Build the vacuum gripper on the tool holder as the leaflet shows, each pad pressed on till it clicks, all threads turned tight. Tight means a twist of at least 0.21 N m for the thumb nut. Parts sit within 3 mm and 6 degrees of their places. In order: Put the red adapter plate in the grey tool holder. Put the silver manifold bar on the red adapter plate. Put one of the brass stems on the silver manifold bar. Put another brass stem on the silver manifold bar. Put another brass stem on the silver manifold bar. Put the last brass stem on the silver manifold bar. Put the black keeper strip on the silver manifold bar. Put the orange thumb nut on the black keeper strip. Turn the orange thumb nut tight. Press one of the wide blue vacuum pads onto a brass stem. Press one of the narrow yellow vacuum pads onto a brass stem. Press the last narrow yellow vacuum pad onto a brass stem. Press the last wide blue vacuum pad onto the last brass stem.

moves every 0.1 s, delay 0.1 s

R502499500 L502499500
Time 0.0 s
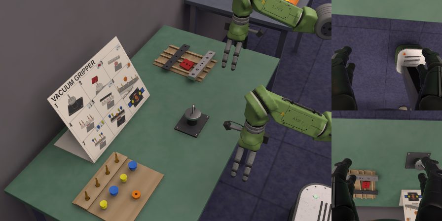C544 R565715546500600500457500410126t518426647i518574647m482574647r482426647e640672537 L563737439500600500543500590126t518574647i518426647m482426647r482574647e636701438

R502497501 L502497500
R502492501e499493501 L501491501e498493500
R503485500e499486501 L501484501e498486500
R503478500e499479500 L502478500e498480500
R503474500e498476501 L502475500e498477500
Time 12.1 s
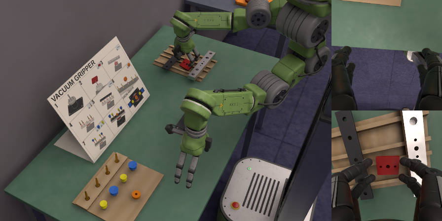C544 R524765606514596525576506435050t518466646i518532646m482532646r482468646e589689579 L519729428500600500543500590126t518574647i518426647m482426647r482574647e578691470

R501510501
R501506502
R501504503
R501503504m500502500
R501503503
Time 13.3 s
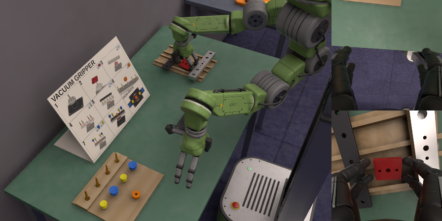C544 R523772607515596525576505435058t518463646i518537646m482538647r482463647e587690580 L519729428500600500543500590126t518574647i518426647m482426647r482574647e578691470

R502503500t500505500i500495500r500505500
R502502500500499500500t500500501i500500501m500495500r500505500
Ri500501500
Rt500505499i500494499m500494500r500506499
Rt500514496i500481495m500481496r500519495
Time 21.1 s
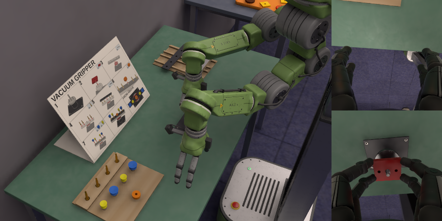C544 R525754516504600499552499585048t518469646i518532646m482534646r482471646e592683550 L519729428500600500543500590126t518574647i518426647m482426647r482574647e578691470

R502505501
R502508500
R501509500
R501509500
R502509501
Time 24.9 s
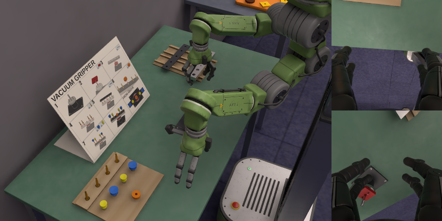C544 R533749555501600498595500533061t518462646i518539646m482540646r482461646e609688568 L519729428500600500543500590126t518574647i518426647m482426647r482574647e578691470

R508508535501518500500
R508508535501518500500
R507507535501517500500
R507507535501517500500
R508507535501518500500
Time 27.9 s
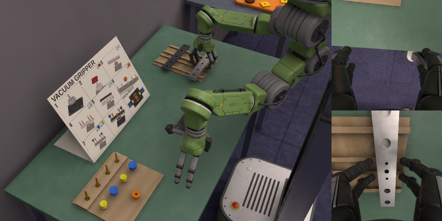C544 R543771604499600500588501452046t518469647i518531647m482531647r482469647e615698579 L519729428500600500543500590126t518574647i518426647m482426647r482574647e578691470

Rt500503499i500496499m500496499r500504499
Rt500511496i500484495m500484495r500516495
Rt500521491i500470487m500471487r500530487
Rt500528488i500462481m500462481r500539480
R501497500
R501491500m500464482
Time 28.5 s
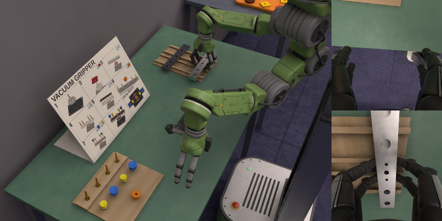C544 R543771604499600500588501452029t518477646i518523646m482522645r482477646e615698579 L519729428500600500543500590126t518574647i518426647m482426647r482574647e578691470

R501483500
R501480500r500537482
R501482500
R501489500
hold
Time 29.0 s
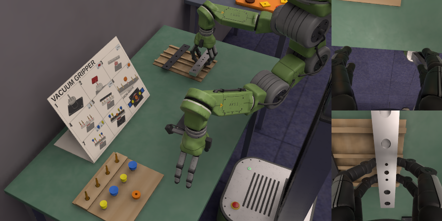C544 R543764604499600500588501452029t518477646i518523646m482523645r482477646e616696579 L519729428500600500543500590126t518574647i518426647m482426647r482574647e578691470

hold
hold
hold
R500495492
R498491482
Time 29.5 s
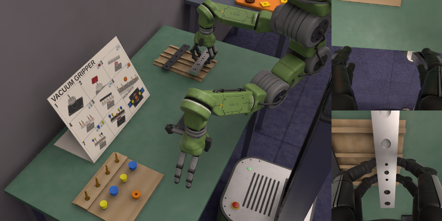C544 R543764604499600500588501452029t518477646i518523646m482523645r482477646e616696579 L519729428500600500543500590126t518574647i518426647m482426647r482574647e578691470

R496487469
R494484459
R492481453500499500500
R492479450
R492479449e492490489 Le500501500
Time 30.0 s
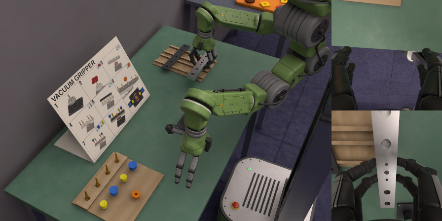C544 R539757586499600501588501452029t518477646i518523646m482523645r482477646e616694575 L519729428500600500543500590126t518574647i518426647m482426647r482574647e578691470

R492479449
R492479450
R492480449
R492482448
R492486447499499499500
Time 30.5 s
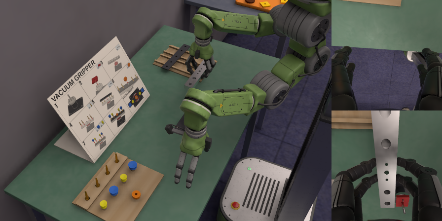C544 R534746558499600501588501452029t518477646i518523646m482523645r482477646e611690568 L519729428500600500543500590126t518574647i518426647m482426647r482574647e578691470

R492491447
R491495447
R492497450
R493497455
R495498465500499501500
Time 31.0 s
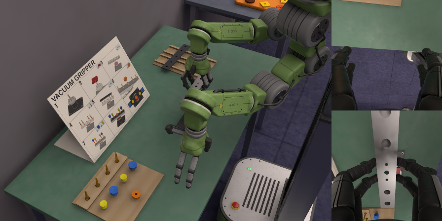C544 R529743529501600501588500453029t518477646i518523646m482523645r482477646e600687557 L519729428500600500543500590126t518574647i518426647m482426647r482574647e578691470

R497500475
R499506485499500501500
R500510494
R500507499
hold
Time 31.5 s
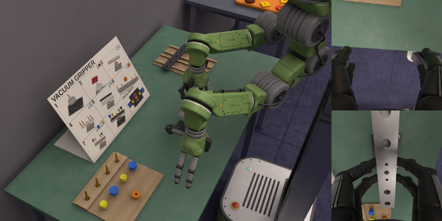C544 R526746517500600501589500453029t518477646i518523646m482523645r482477646e595687551 L519729428500600500543500590126t518574647i518426647m482426647r482574647e579691471

hold
hold
R502500500
R502502500499499500500
R502505501
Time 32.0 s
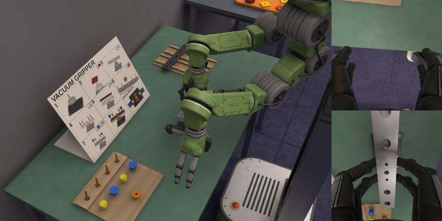C544 R526746516500600501589500453029t518477646i518523646m482523645r482477646e595687551 L519729428500600500543500590126t518574647i518426647m482426647r482574647e579691471

R501507501
R501509500
R501509500
R501505501
hold
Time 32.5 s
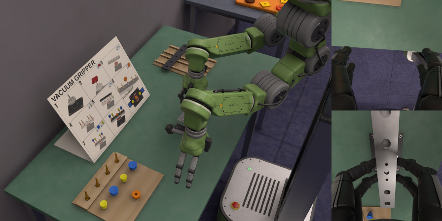C544 R526751516500600500589500454029t518477646i518523646m482523645r482477646e595689551 L519729428500600500543500590126t518574647i518426647m482426647r482574647e579691471

R501499500
hold
R502499500
R503499500
hold
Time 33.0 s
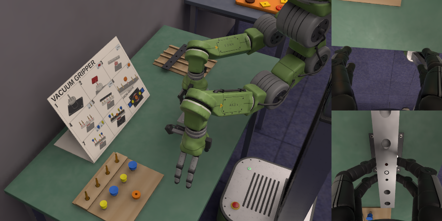C544 R526752516500600500589500454029t518477646i518523646m482523645r482477646e595690551 L519729428500600500543500590126t518574647i518426647m482426647r482574647e579691471

R503498501
R502499502
hold
R502500501
R501501500
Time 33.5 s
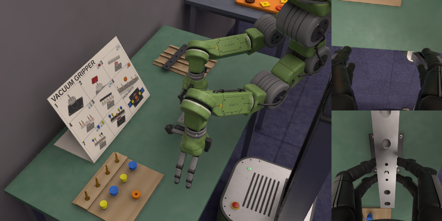C544 R526753517500600500589500454029t518477646i518523646m482523645r482477646e596690551 L519729428500600500543500590126t518574647i518426647m482426647r482574647e579691471

hold
hold
hold
R502499501
R502501501500501501500
R502504500
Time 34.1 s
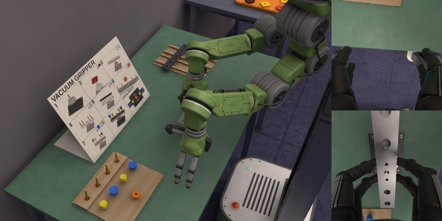C544 R526754516500600500589500454029t518477646i518523646m482523645r482477646e595690551 L519729428500600500543500590126t518574647i518426647m482426647r482574647e579691471

R501506500
R501507500
R501506500
R502503500
hold
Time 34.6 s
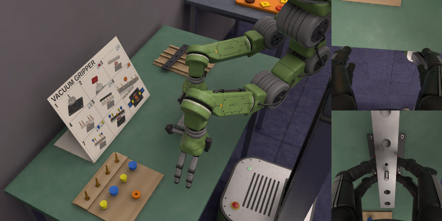C544 R526758516500600500589500453029t518477646i518523646m482523645r482477646e596692551 L519729428500600500543500590126t518574647i518426647m482426647r482574647e579691471

R502499501
hold
R502500501t500520492i500471487m500472488r500529488
Rt500507498i500489497m500490497r500510497
Rt500499500i500500501m500500501r500499500
Rt500499500i500501500m500501500r500499500
Rt500499500i500502500m500502500r500499500
Rt500499500r500499500
Rt500495500i500506500m500506500r500495500
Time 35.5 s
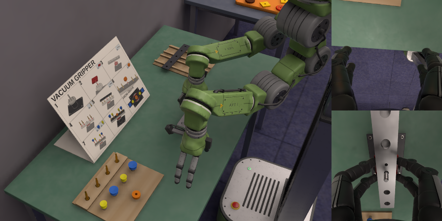C544 R526758516500600500589500453034t518475646i518525646m482525646r482474646e596692551 L519729428500600500543500590126t518574647i518426647m482426647r482574647e578691470

Rt500493500i500506500m500506500r500494500
R501499500t500495500
hold
R501497500i500501500m500501500
R501488500
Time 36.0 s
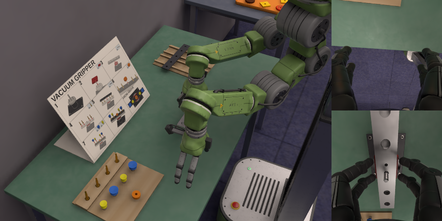C544 R526758516500600500589500453047t518468646i518531646m482531646r482468646e596692551 L519729428500600500543500590126t518574647i518426647m482426647r482574647e578691470

R501478501
R502472504
R502472509
R501478517
R501486527
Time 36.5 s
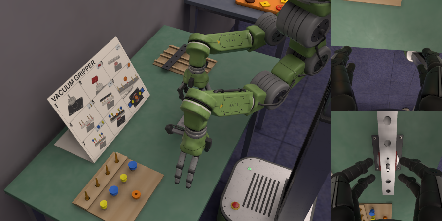C544 R526747518499600500589501454047t518468646i518531646m482531646r482468646e596689552 L519729428500600500543500590126t518574647i518426647m482426647r482574647e578691470

R501493537
R501497544
R502499550
R502499554
R504499555
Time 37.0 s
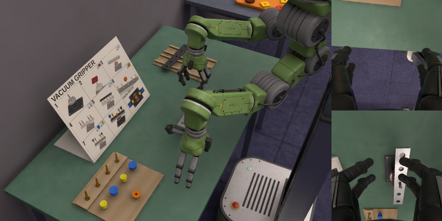C544 R526743539499600499589500453047t518468646i518531646m482531646r482468646e601689561 L519729428500600500543500590126t518574647i518426647m482426647r482574647e578691470

R506499554
R510499554
R512499554
R514499553
R514499553
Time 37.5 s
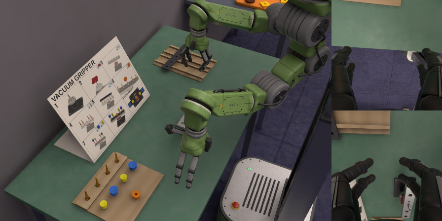C544 R531743571499600499589500453047t518468646i518531646m482531646r482468646e607690571 L519729428500600500543500590126t518574647i518426647m482426647r482574647e578691470

R517499552
R520499551
R524500549
R526499548
R527499548e511505509
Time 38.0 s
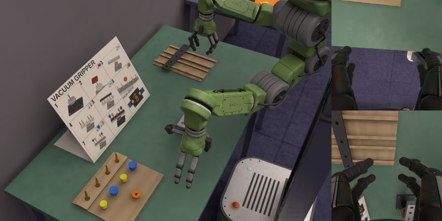C544 R542742599499600499589500453047t518468646i518531646m482531646r482468646e615690578 L519729428500600500543500590126t518574647i518426647m482426647r482574647e578691470

R528499548e509506508
R531500546
R534499543
R537499541e511504505 Le500499500
R538499540501500499500
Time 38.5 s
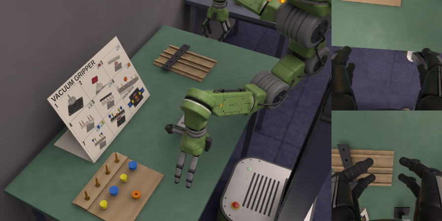C544 R558742624499600499589501454047t518468646i518531646m482531646r482468646e622691581 L519729428500600500543500590126t518574647i518426647m482426647r482574647e578691470

R539500539
R540499539
R542499536
R544500533
R546500531
